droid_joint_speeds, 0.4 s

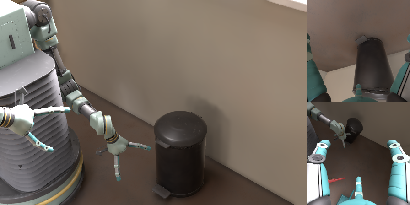R joints 55 37 -31 108 123 -99 93, 507 -97 783, 15 78 -61, 99 -16 5, 142, tips 0 -82 147, 71 41 147, -71 41 147. L joints 8 3 -8 81 13 -88 29, 461 259 292, 27 25 -93, -96 15 -24, 142, tips 0 109 127, 96 -55 129, -96 -55 129. Torso joints 86. Camera 1436 -614 1649, -53 58 -62, 75 66 -3

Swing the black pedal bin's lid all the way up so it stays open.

[0.00, 0.00, 0.00, 0.00, 0.00, 0.00, 0.00, 0.00, 0.000, 0.000, 0.000, 0.000, 0.000, 0.000, 0.000, 0.000, 0.000, 0.15, 0.13, 0.02, -0.27, 0.08, 0.20, -0.13, 0.00, 0.000, 0.000, 0.000, 0.000, 0.000, 0.000, 0.000, 0.000, 0.000, 0.000]
